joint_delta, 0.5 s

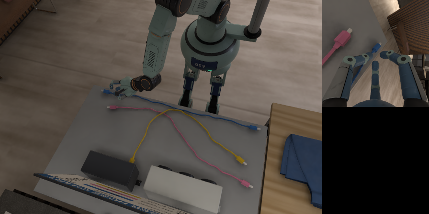R joints 23 41 113 84 -46 35, 395 -383 901, -1 -81 -59, -87 -29 41, 19, tips 0 -15 147, 19 11 146, -14 8 147. Torso joints 287. Base. Camera 966 104 1864, -48 -21 -85, -30 95 -7

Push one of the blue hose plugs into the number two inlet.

R510516488496501507501i500499500m500499500 B500500500
